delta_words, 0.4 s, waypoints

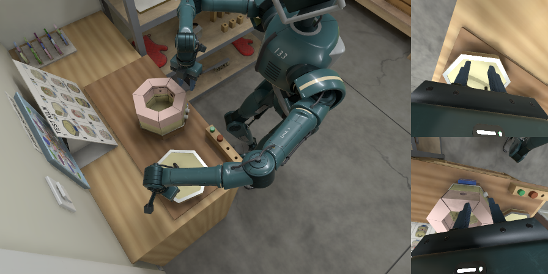R -61 859 674, -3 100 -5, 88 0 -48, 40. L -124 966 272, 6 100 8, -84 1 55, 40. Base. Camera 1872, 1 89 46, 100 -2 0

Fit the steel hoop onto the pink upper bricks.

R right 22 down 19 near 124 tipnear 1 ccw 1 tipleft 1 L left 12 down 19 near 23 ccw 6 open 1 B500500500
